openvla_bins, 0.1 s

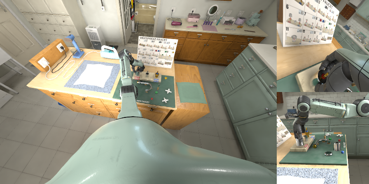R -6 -218 952, 0 56 83, 93 -30 20, 40, tips 19 27 148, 31 86 150, 8 86 149, -14 52 67. Camera 762, 0 -56 -83

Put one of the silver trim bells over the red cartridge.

128 129 129 128 128 128 56 128 128 128 128 128 128 128 128 128 128 128 128
